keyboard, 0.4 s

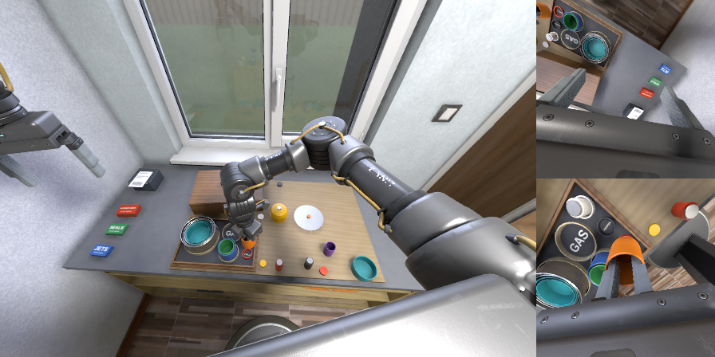R -75 614 296, 0 100 0, 78 0 -62, 19. L -413 257 257, 0 100 0, -98 0 -22, 110. Base. Camera 778, 0 72 69, 100 0 0

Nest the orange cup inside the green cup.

R> a70 f8 s4 z2
